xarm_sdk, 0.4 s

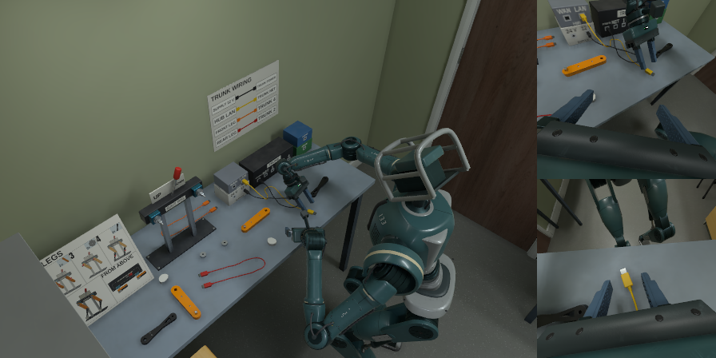R 446 -178 46, -62 12 -78, 21 98 -1, 51. L 400 41 146, 40 -65 -64, -88 -46 -8, 110. Base. Camera 114 1048 1443, 28 -66 -70, -92 -38 -1
right.set_servo_cartesian([445.9, -177.7, 46.3, -179.3, -39.0, 167.5])
right.set_gripper_position(392)
left.set_servo_cartesian([399.7, 40.8, 145.8, -172.6, -49.6, -68.1])
left.set_gripper_position(850)
base.move(0.0, 0.0, 0.0)

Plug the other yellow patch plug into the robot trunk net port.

right.set_servo_cartesian([437.4, -176.5, 20.4, -179.3, -39.0, 169.0])
right.set_gripper_position(291)
